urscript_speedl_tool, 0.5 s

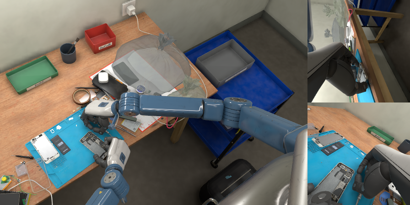R -110 1324 644, -15 96 -22, -86 -2 51, 0, tips 25 52 154, 26 76 157, 9 62 98, -14 58 87, -30 57 79. L -50 1304 538, -59 66 46, -61 1 -79, 39, tips 19 -24 176, 21 -106 178, 9 -62 94, -14 -59 85, -30 -58 76. Camera 1323, 11 85 52, 99 -13 0

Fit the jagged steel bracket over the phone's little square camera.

speedl(in_tool([0.017, 0.001, -0.031, -0.02, 0.00, 0.09]), a=5) # right
rq_move(255) # right
set_thumb([0.000, 0.000, 0.000]) # right
set_index([0.000, 0.000, 0.000]) # right
set_middle([0.000, 0.000, -0.003]) # right
set_ring([0.000, 0.000, 0.000]) # right
set_little([-0.002, 0.001, -0.003]) # right
speedl(in_tool([0.000, 0.000, 0.000, 0.00, 0.00, 0.00]), a=5) # left
rq_move(211) # left
set_thumb([0.000, 0.000, 0.000]) # left
set_index([0.000, 0.000, 0.000]) # left
set_middle([0.000, 0.000, 0.000]) # left
set_ring([0.000, 0.000, 0.000]) # left
set_little([0.000, 0.000, 0.000]) # left
